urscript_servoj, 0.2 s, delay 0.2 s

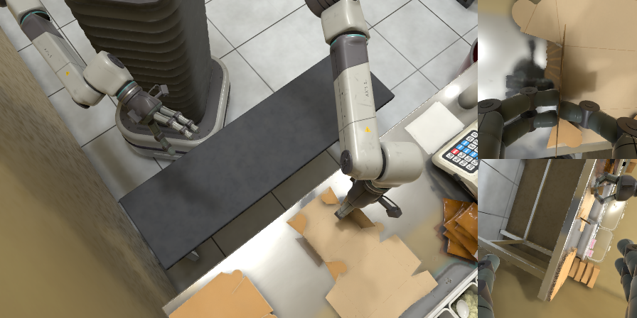R joints 14 8 -48 87 -141 24 135, 449 212 60, 49 78 -39, -6 48 88, 126, tips 0 -75 146, 12 74 147, -12 74 147. L joints 27 49 -16 65 58 -76 127, 548 638 11, 19 -9 -98, 71 -67 20, 0, tips 0 8 127, 12 -5 130, -12 -5 129. Torso joints 324. Camera 750 392 869, -32 -4 -95, -13 99 1
servoj([0.2508, 0.1317, -0.8402, 1.5166, -2.4680, 0.4216, 2.3490]) # right
rq_move(0) # right
set_thumb([0.000, -0.075, 0.146]) # right
set_index([0.012, 0.074, 0.147]) # right
set_middle([-0.012, 0.074, 0.147]) # right
servoj([0.4758, 0.8579, -0.2735, 1.1333, 1.0136, -1.3275, 2.2107]) # left
rq_move(255) # left
set_thumb([0.000, 0.008, 0.127]) # left
set_index([0.012, -0.005, 0.130]) # left
set_middle([-0.012, -0.005, 0.129]) # left
set_torso([0.324])

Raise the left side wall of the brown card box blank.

servoj([0.3603, 0.8817, -0.2249, 1.2724, 1.0121, -1.3283, 2.2994]) # left
set_thumb([0.000, -0.007, 0.117]) # left
set_index([0.012, 0.012, 0.119]) # left
set_middle([-0.012, 0.007, 0.120]) # left
